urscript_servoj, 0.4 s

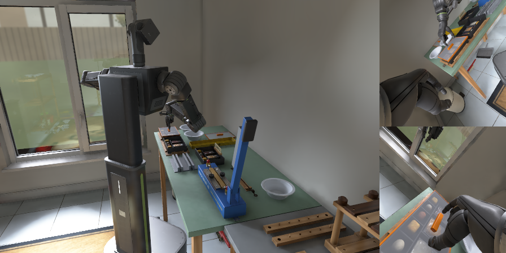R joints 33 8 -64 96 21 -68 21, 446 107 90, 0 0 -100, 68 74 0, 38, tips 13 4 104, 13 74 105, 5 36 62, -8 34 55, -18 33 50. L joints 53 85 -81 86 132 -50 -84, 424 443 140, -1 0 -100, -50 86 0, 5, tips 12 -26 104, 13 -52 106, 5 -36 63, -9 -34 55, -18 -33 50. Torso joints 816. Base. Camera -903 -905 652, 81 50 -32, 52 -86 -2
servoj([0.5842, 0.1380, -1.1200, 1.6676, 0.3581, -1.1794, 0.3625]) # right
rq_move(133) # right
set_thumb([0.013, 0.004, 0.104]) # right
set_index([0.013, 0.074, 0.105]) # right
set_middle([0.005, 0.036, 0.062]) # right
set_ring([-0.008, 0.034, 0.055]) # right
set_little([-0.018, 0.033, 0.050]) # right
servoj([0.9305, 1.4883, -1.4071, 1.4980, 2.3040, -0.8745, -1.4669]) # left
rq_move(238) # left
set_thumb([0.012, -0.026, 0.104]) # left
set_index([0.013, -0.052, 0.106]) # left
set_middle([0.005, -0.036, 0.063]) # left
set_ring([-0.009, -0.034, 0.055]) # left
set_little([-0.018, -0.033, 0.050]) # left
set_torso([0.816])
set_base([0.000, 0.000, 0.0000])

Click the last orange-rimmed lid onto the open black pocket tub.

servoj([0.5518, 0.4299, -1.2033, 2.0107, 0.5401, -1.1452, 0.2232]) # right
rq_move(134) # right
servoj([0.9293, 1.4875, -1.4075, 1.4959, 2.3055, -0.8740, -1.4696]) # left
set_thumb([0.013, -0.026, 0.104]) # left
